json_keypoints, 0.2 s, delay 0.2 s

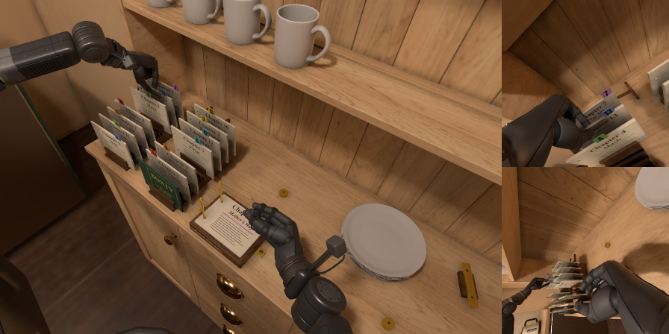R 474 -47 166, -22 97 8, 82 23 -52, 19, tips 16 30 125, 21 64 126, 4 64 125, -13 64 122, -27 66 109. L 535 474 160, 8 1 -100, -97 -21 -9, 0, tips 15 -39 124, 17 -54 125, 7 -45 63, -10 -43 56, -22 -42 51. Base. Camera 219 -300 726, 45 47 -76, 75 -66 3
{"right": {"points": [500.1, -164.2, 156.3, 457.7, -51.9, 176.1, 489.9, -43.0, 155.8], "thumb": [15.5, 29.8, 124.8], "index": [20.8, 63.8, 125.7], "middle": [4.2, 64.0, 125.5], "ring": [-12.8, 64.4, 121.7], "little": [-27.3, 66.3, 109.4]}, "left": {"points": [524.7, 472.7, 279.9, 525.1, 472.2, 159.5, 544.6, 476.4, 161.2], "thumb": [15.1, -39.1, 124.3], "index": [16.6, -53.7, 125.5], "middle": [6.6, -45.1, 62.8], "ring": [-10.5, -42.5, 55.6], "little": [-22.1, -42.1, 50.9]}, "base": [0.0, 0.0, 0.000]}

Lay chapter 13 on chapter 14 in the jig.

{"right": {"points": [503.8, -158.8, 194.7, 459.9, -45.7, 202.5, 497.8, -37.4, 196.5], "index": [20.8, 63.9, 125.7], "ring": [-12.8, 64.5, 121.6], "little": [-27.7, 66.9, 109.4]}, "left": {"points": [524.6, 472.8, 280.3, 525.0, 472.1, 159.9, 544.5, 476.2, 161.6], "thumb": [16.9, -53.4, 119.2], "index": [19.3, -39.7, 119.5], "middle": [6.6, -45.1, 62.7], "ring": [-10.7, -42.8, 55.3], "little": [-21.7, -42.1, 50.8]}, "base": [0.0, 0.1, 0.000]}
